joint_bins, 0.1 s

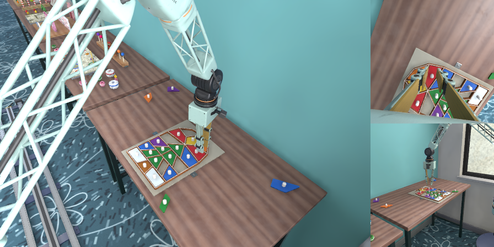R joints -14 47 102 0 31 86, 791 192 76, 0 0 -100, -95 -32 0, 30. Torso joints 154. Base. Camera 277 -363 863, 45 60 -66, 80 -60 0

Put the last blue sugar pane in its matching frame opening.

134 129 125 128 130 121 43 128 128 128 128
